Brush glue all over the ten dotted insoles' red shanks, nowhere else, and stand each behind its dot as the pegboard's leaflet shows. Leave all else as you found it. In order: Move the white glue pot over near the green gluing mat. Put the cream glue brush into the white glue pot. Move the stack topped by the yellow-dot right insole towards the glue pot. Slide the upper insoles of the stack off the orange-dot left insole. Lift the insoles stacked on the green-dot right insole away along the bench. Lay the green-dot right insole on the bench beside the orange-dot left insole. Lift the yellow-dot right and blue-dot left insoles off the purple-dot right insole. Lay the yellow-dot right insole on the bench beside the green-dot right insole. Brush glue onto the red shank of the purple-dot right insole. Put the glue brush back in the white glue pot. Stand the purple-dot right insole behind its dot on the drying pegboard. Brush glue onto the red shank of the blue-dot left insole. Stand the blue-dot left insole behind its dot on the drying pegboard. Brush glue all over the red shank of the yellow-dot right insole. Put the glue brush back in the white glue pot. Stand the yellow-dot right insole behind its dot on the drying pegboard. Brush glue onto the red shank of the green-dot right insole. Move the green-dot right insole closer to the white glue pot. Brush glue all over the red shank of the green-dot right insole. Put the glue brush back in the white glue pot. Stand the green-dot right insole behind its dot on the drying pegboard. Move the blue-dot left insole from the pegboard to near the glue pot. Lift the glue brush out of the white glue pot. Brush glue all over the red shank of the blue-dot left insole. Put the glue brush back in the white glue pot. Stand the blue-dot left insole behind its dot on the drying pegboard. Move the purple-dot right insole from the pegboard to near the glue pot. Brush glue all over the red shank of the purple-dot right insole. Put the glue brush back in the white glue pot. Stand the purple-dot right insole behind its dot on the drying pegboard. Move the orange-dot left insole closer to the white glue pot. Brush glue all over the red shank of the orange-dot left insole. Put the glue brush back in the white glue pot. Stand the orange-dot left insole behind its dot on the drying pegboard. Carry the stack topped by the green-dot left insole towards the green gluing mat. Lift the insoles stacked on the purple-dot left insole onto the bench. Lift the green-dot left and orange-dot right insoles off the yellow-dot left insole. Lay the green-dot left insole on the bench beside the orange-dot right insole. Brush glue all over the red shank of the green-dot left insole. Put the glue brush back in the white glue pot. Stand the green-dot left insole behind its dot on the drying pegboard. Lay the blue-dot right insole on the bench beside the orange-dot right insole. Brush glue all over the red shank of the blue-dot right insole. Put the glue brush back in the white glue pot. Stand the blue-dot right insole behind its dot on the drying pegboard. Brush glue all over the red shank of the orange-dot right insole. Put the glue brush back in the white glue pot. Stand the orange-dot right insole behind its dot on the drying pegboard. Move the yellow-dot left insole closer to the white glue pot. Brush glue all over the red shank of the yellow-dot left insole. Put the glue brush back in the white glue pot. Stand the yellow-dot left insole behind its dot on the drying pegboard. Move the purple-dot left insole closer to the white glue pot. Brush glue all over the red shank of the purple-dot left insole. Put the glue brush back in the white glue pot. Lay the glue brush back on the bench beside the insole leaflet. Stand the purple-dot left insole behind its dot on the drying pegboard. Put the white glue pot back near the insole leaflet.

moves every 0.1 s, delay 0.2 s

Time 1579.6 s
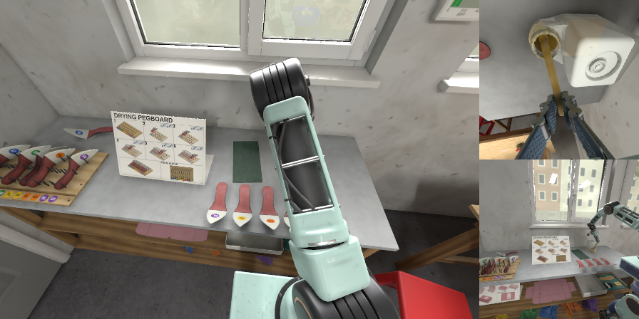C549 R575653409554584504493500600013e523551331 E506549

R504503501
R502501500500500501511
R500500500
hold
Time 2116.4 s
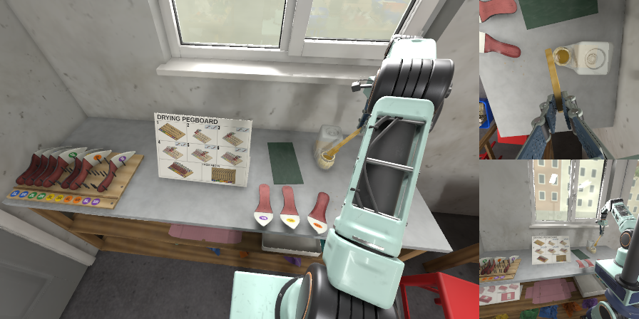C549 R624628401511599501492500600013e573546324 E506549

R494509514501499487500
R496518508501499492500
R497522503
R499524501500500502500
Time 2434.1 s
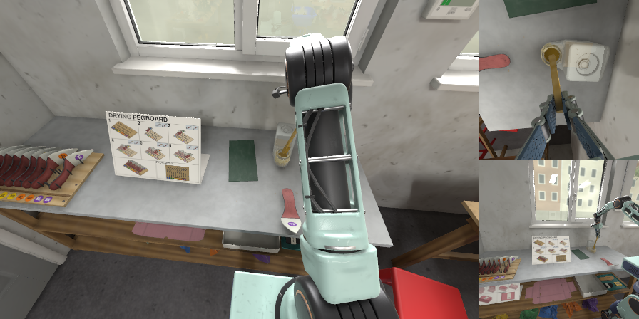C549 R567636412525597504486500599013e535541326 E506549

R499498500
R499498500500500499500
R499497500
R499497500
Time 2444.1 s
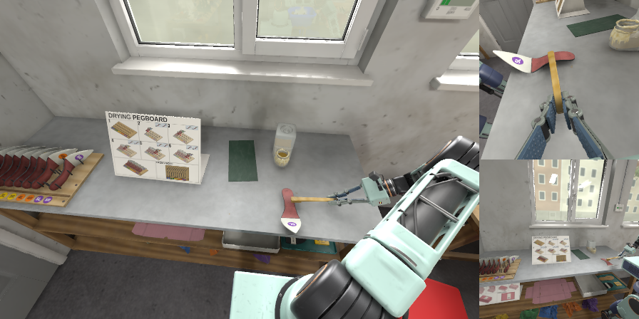C549 R598684352420559507503491600013e611575310 E506549

R499502500
R516501499500500499500
R528501498
R534500498
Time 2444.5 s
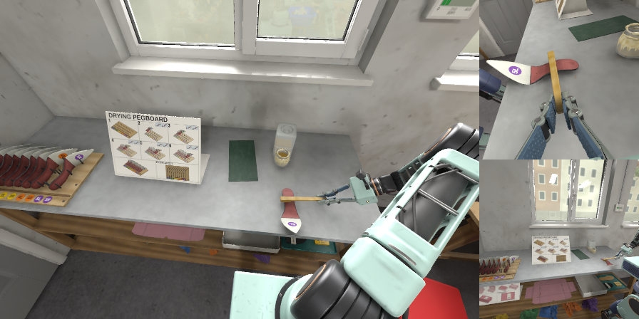C549 R590684352420560507503492600013e609571312 E506549

R530500499
R505498500
R478497501
R464498502500500499500
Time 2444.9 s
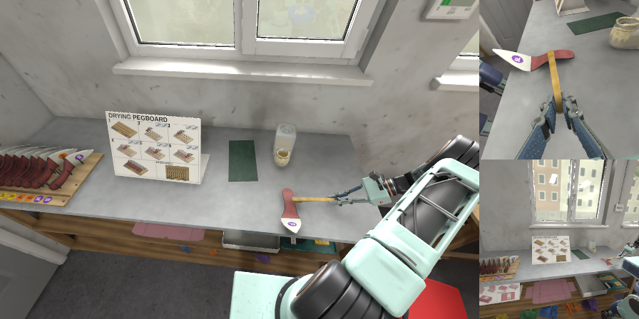C549 R603685352421560507502492600013e612577310 E506549

R465500502
R481502501
R499502500500500500500
R516501499
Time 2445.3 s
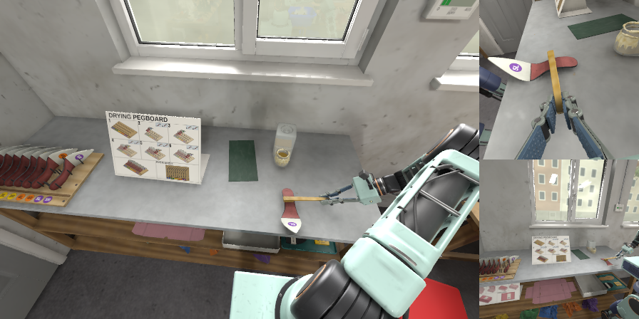C549 R591684352421561507503492600013e609570311 E506549

R528500498500500499500
R534500498
R530500499
R504499500
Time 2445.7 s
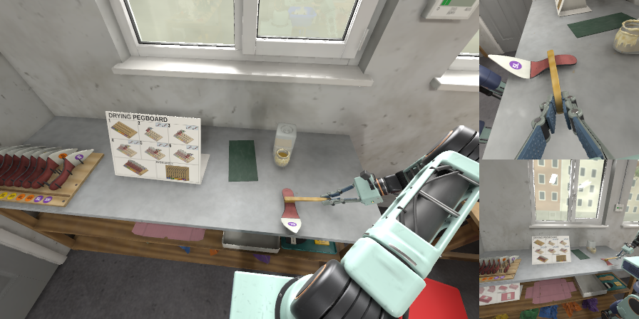C549 R596685352422562507502492600013e610572311 E506549

R478497501
R464498502
R466500502
R480502501500500500500
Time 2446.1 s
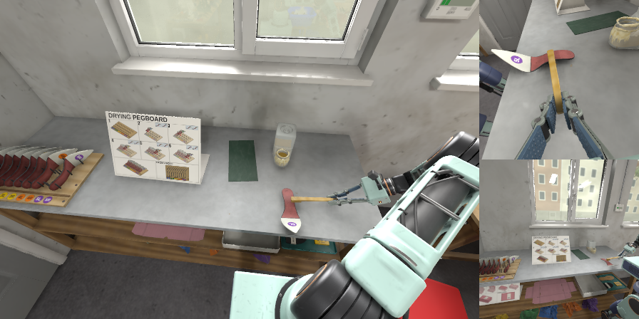C549 R600684352422562507503492600013e610573310 E506549

R498502500500500499500
R516501499
R528500498
R532500498
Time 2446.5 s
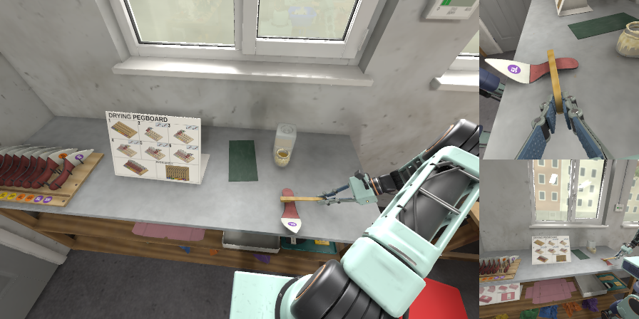C549 R590685353422563507503492600013e608569312 E506549

R529500498500500499500
R516500499
R505500500
hold
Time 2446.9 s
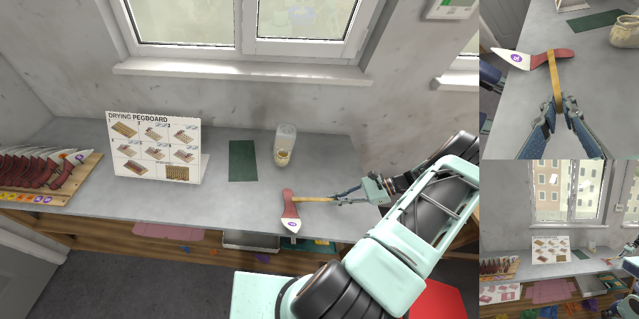C549 R602685352423563507502492600013e611574310 E506549

hold
R487498501
R474497501
R467498502
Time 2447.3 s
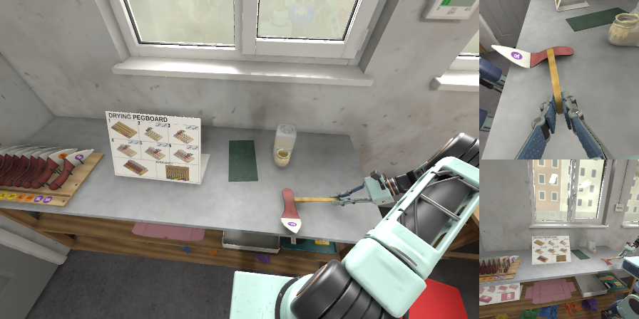C549 R604685352423563507502492600013e612575310 E506549

R468500502
R481502501
R498502500
R515501499499500500500
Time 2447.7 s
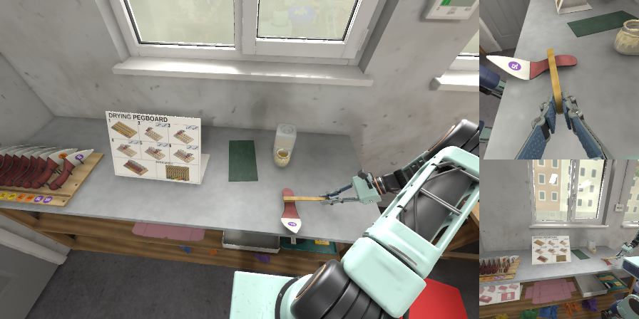C549 R591684352423564507502492600013e608568311 E506549

R528500498
R534500498500501499500
R530500499
R505498500
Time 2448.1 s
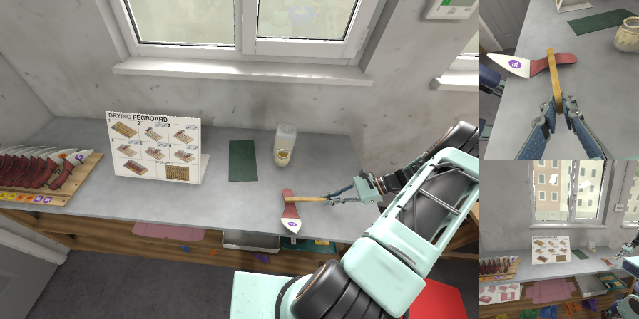C549 R594684352423564506502492600013e609570311 E506549

R478497501
R464498502
R466500502
R481502501500499500500
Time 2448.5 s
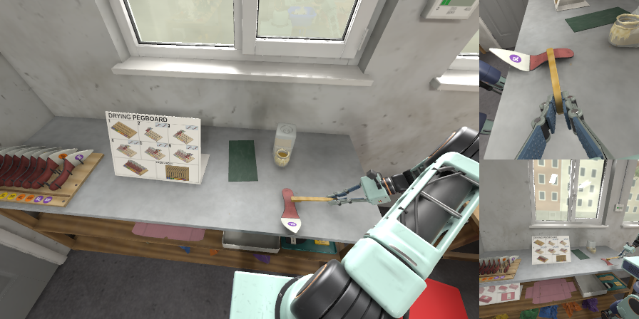C549 R599684352424565508503492600013e610570310 E506549

R498502500
R516501499500500499500
R528501498
R534500498
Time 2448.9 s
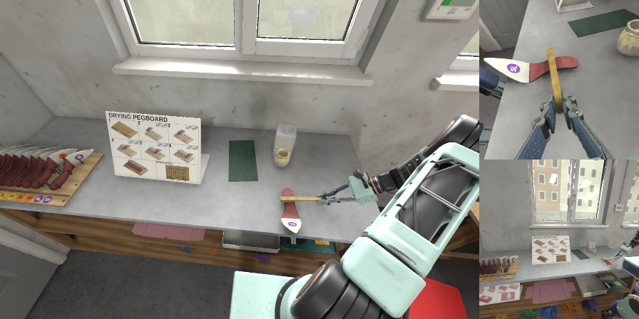C549 R590684353424565507502492600013e607567312 E506549

R530500499
R505498500
R477497501
R464498502
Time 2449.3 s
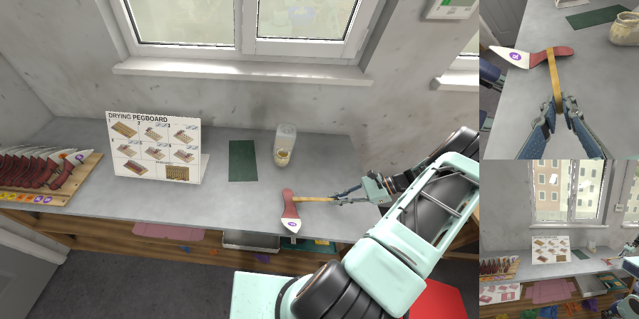C549 R603684352425566507502492600013e610572310 E506549

R466500502
R481502501500500500500
R498502500500500499500
R515501499
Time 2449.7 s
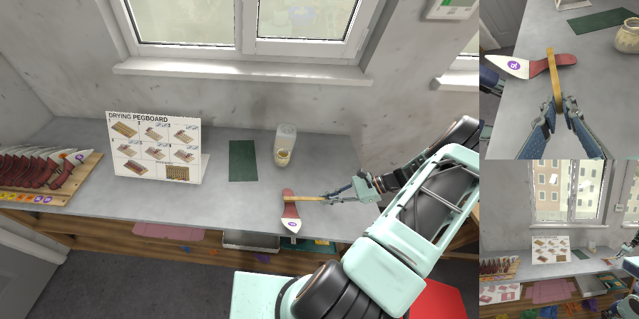C549 R591684352425566507503492600013e607566312 E506549

R528500498
R535500498
R530500499
R505498500500500499500
